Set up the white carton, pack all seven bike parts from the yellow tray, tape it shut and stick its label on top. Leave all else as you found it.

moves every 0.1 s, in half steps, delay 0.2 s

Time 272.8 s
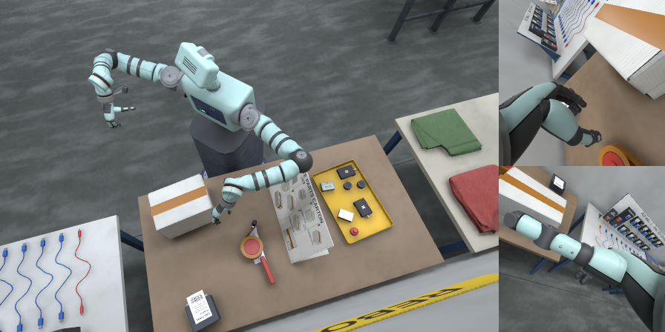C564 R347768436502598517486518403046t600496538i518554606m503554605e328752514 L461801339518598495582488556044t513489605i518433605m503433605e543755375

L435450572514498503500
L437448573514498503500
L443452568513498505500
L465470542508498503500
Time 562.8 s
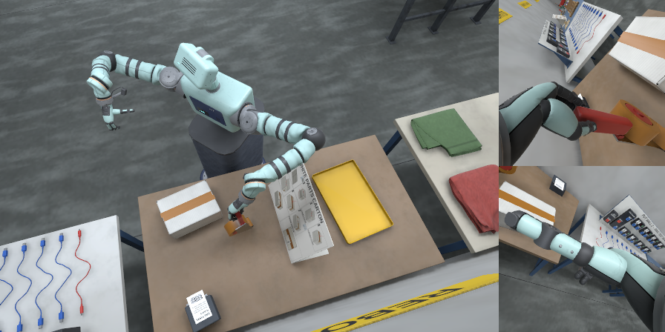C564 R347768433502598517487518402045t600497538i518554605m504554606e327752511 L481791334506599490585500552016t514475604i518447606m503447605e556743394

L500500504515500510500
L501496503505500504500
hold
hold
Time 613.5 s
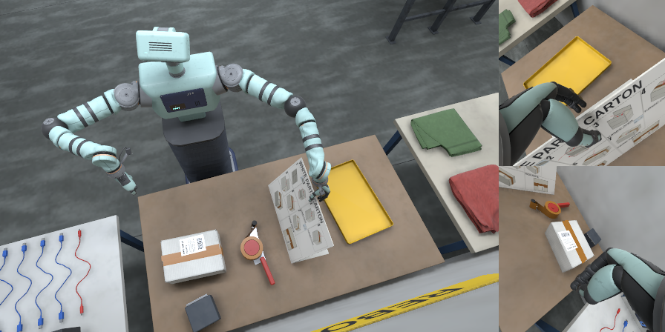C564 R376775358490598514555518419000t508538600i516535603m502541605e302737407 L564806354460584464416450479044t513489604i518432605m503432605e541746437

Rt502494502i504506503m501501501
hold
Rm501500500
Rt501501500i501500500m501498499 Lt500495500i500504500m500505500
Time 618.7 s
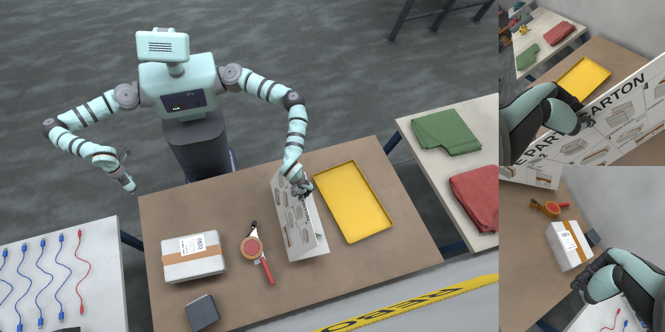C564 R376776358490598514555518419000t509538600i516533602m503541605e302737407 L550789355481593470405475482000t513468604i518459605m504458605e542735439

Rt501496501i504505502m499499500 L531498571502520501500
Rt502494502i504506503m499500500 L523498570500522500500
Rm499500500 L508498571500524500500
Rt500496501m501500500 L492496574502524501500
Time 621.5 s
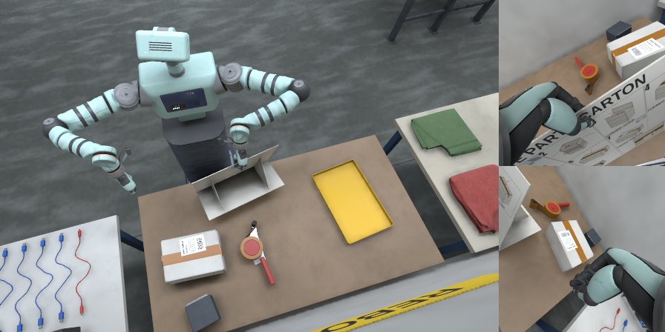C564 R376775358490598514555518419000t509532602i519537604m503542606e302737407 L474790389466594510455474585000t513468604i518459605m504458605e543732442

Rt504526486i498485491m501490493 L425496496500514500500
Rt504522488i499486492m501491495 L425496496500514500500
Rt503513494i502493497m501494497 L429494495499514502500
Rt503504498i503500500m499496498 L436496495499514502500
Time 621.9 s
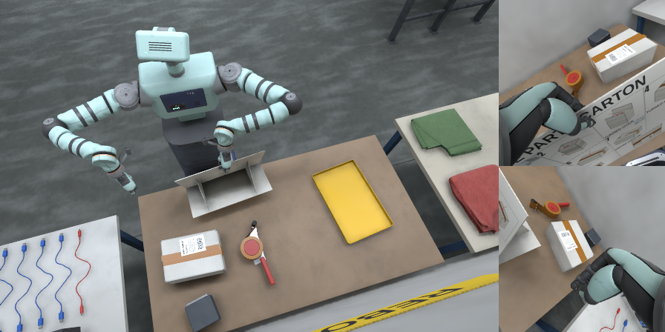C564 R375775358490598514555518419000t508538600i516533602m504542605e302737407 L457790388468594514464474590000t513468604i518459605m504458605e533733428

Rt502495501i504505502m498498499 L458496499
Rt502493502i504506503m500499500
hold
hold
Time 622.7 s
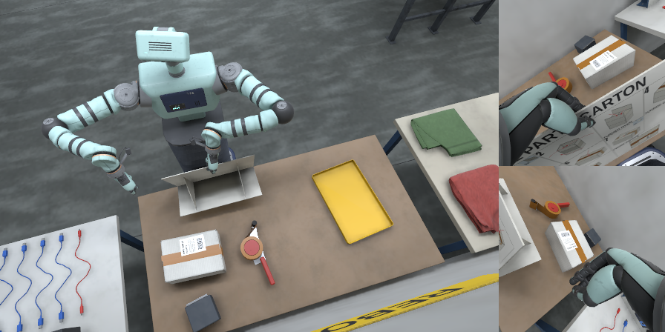C564 R375775358490598514555518419000t510534601i519538604m503540605e302737407 L448790387468593516470474592000t513468604i518459605m504458605e527734421

Rt504516492i500489494m501494496
Rt503508497i502497499m500496498
Rt502500500i503502501m500498499
Rt501493502i503506503m501501501
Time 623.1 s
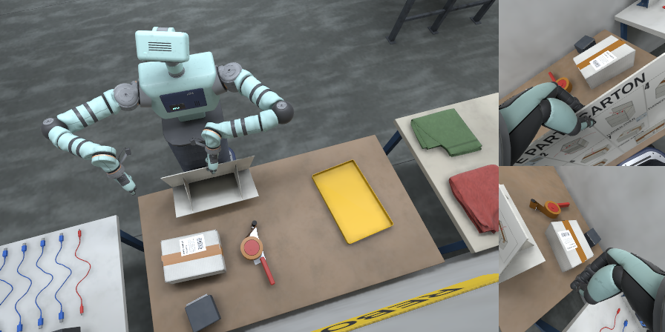C564 R375776358490598514555518419000t509538600i517535603m502541605e302737407 L448790387468593516470474592000t513468604i518459605m504458605e527734421

L501506503501500498500
Rm501500500 L501528503500500494500
L501542503501500492500
Rt502508497i499496498m501496498 L500538500
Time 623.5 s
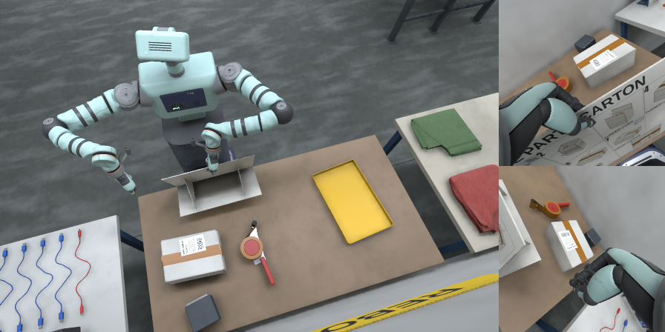C564 R375775359490598514555518419000t510532602i519539604m503542605e302737407 L448794387470594516470475592000t513468604i518459605m504458605e526735420

Rt504521490i498487493m501492495 L503528492503500499500
Rt505529484i497482489m501489493 L509518482508500501500
Rt504521489i499487493m501492495 L510514472513500505500
Rt504512495i502494497m500494497 L511514464517500506500
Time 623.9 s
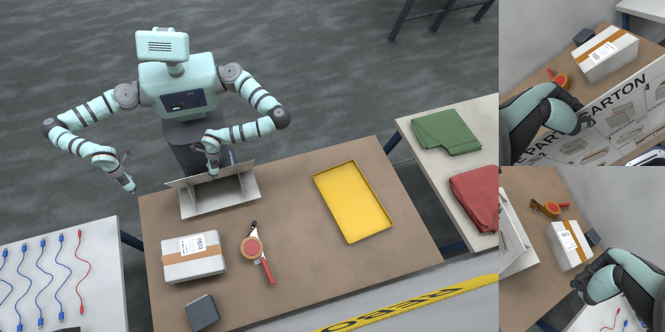C564 R375776358490598514555518419000t509537600i516534602m504540605e302737407 L449801384472594519469472591000t513468604i518459605m504458605e525740418

Rt503504498i503500500m501497498 L513516460518500504500
Rt502496501i504505502m501500500 L513518458518500504500
Rt502494502i505506503m501501501 L512518462518500504500
Ri502505502 L511514470514500503500
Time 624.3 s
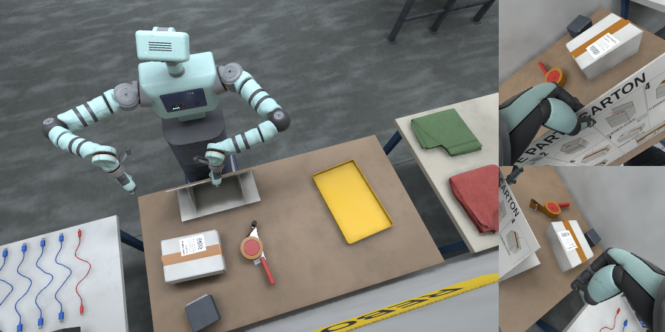C564 R375776358490598514555518419000t509536600i518536603m503541605e302737407 L451806376468589532471458586000t513468604i518459605m504458605e524744417

L508508479509500503500
Rt501508497i499494498m500496498
Rt504521490i498487493m501492495 L502498501
Rt505528484i497483490m501489493
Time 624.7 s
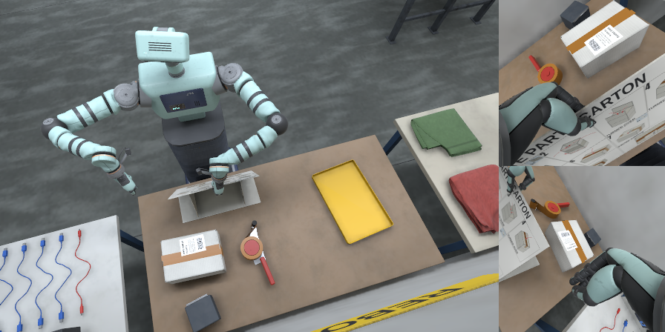C564 R375775359490598514555518419000t510532602i520538604m503541605e302737407 L453808371466585539472451583000t513468604i518459605m504458605e522747416

Rt504520490i499488493m501492495
Rt504515492i502492496m500494496 Lt504479491i498514493m500508496
Rt502498500i503507503m498506500 Lt501496499i500502499m500501499
Rt500475504i504528506m498523502 Lt500501500i500499500m500499500
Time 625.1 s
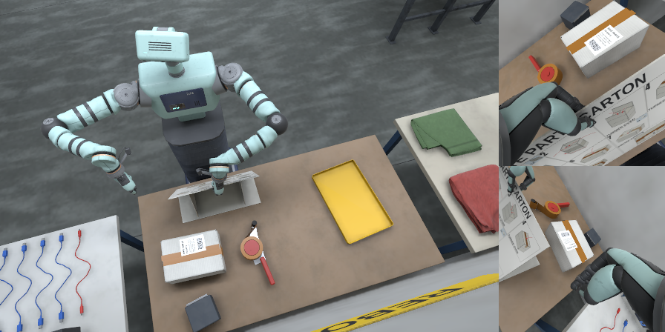C564 R375776358490598514555518419000t508538600i516534602m506542606e302737407 L453808371466586539472451583000t513468604i518459605m504458605e522747416

Rt499467503i503539504m498531501 Lt500501500i500499501m500498500
Rt502470503i503534502m500524501 Lt500501499i500498500m500498500
Rt502482500i501520498m500516498 Lt500501500i500498500m500497500
Rt503492500i500508498m501507499 L501498503t500506500i500490501m500492500
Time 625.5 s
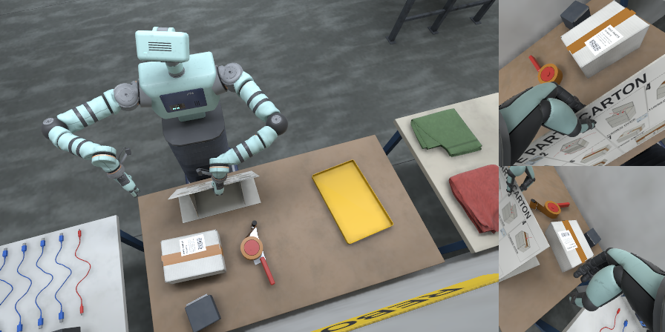C564 R375776358490598514555518419047t508510604i519569608m502569607e302737407 L453808371466586539472451583002t513471604i518457606m504456605e522747416

Ri499502499 Lt500513500i501481499m500487500
Rt501499500 Lt500517500i500476498m500487500
Lt500517500i500480498m499485500
Rt501500501 Li499486499m499485500
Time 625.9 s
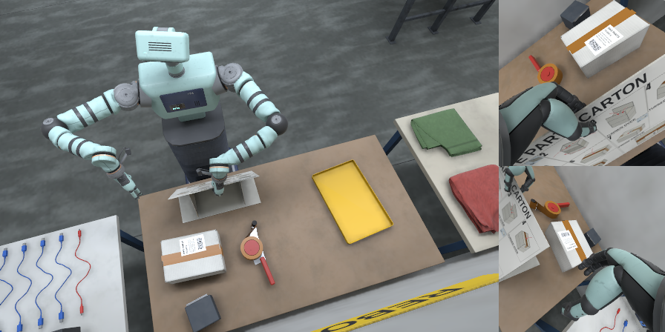C564 R375776358490598514555518419061t511503604i519576606m503576606e302737407 L453808371466586539472451583025t513482605i518443606m504444605e522747416

Ri499500499 Lt500505500
Rt501501501i499499499m500500499 Li500497500
hold
hold
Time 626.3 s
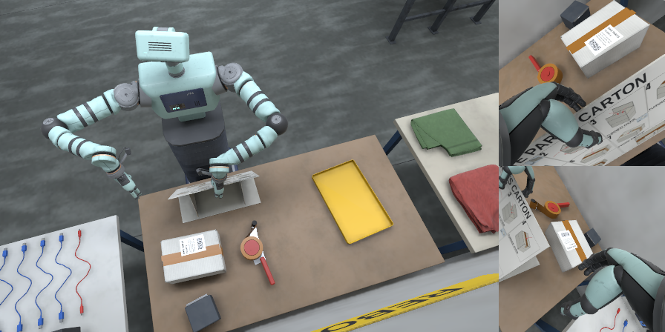C564 R375776358490598514555518419061t512503604i518576606m503576606e302737407 L453808371466586539472451583050t513492605i518430605m503430605e522747416

Rt501500500
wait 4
R503496503
hold
hold
L504482495t500501500i500499500m500499500
L506464485t500505500i500495500m500495500
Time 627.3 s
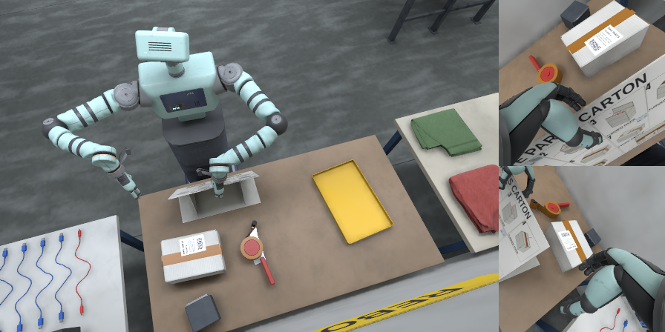C564 R376775359490598514555518419060t513503605i518575605m503576605e302737407 L453808371466586539472451583050t513492605i518429605m503429605e522747416

L508456479
L510452480
L521440491
L532428506
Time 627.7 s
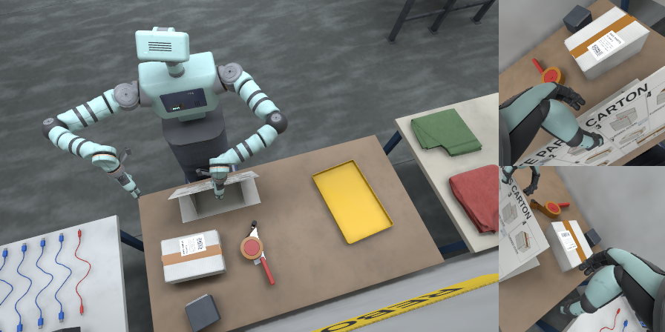C564 R376775359490598514555518419060t513503605i518575605m503576605e302737407 L454801367466585539472451583058t513496605i518425605m503425605e521742416

L545420523
L553414535
L556410538
L553416537
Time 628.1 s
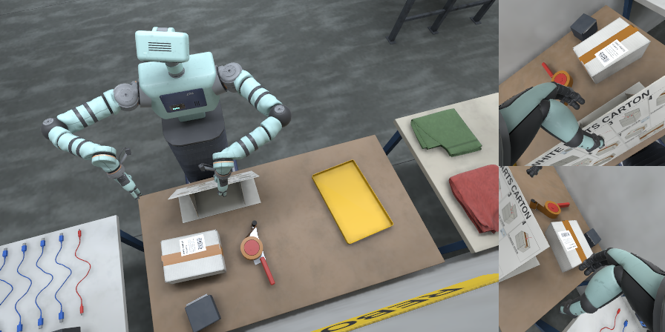C564 R375775358490598514555518419060t513503605i518575605m503576605e302737407 L462785369466586538472452583060t513497605i518425605m503424605e528732423

L532448523
L510482508
hold
L500498500
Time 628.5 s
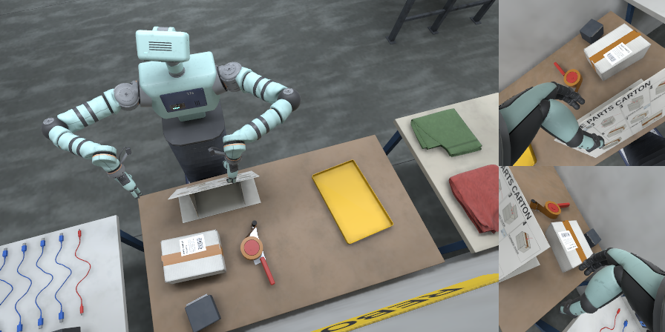C564 R376775359490598514555518419060t513503605i518575605m503576605e302737407 L470771375466586538472452583060t513497605i518425605m503424605e533725430

hold
hold
hold
hold
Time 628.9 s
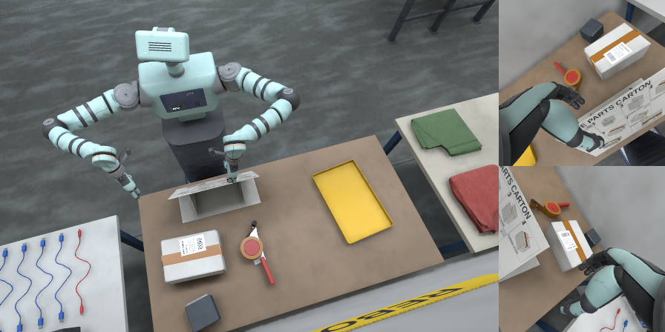C564 R376775358490598514555518419060t513503605i518575605m503576605e302737407 L470771374466586539472451583060t513497605i518425605m503424605e533725430

hold
hold
hold
hold
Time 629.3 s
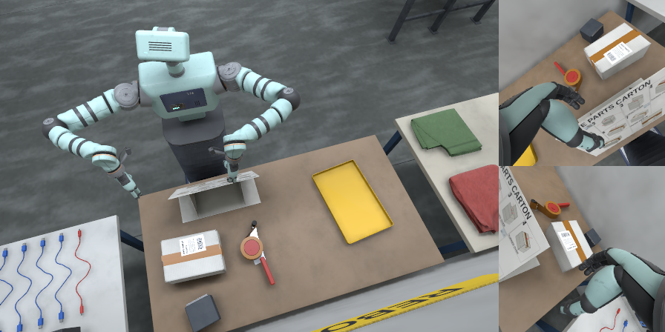C564 R376775359490598514555518419060t513503605i518575605m503576605e302737407 L470771375466586539472451583060t513497605i518425605m503424605e533725430

hold
hold
hold
hold
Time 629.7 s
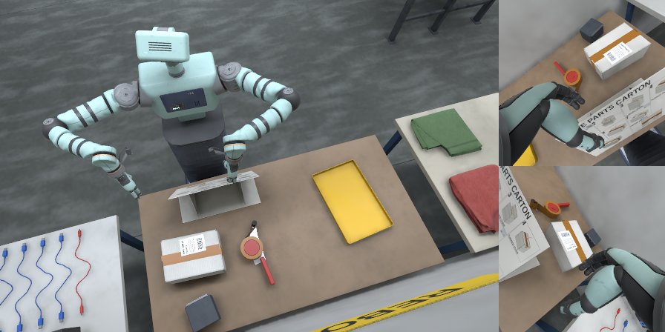C564 R376775359490598514555518419060t513503605i518575605m503576605e302737407 L470771374466586539472451583060t513497605i518425605m503424605e533725430

hold
hold
hold
hold
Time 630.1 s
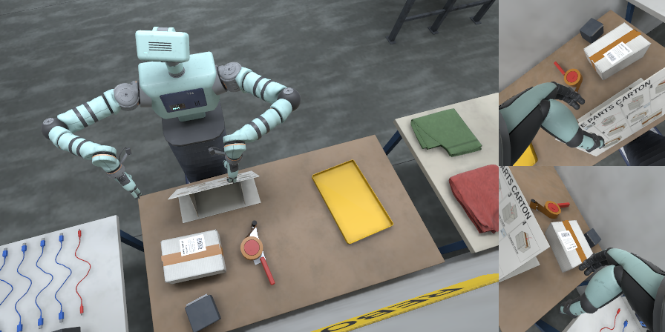C564 R376775359490598514555518419060t513503605i518575605m503576605e302737407 L470771375466586539472451583060t513497605i518425605m503424605e533725430

done
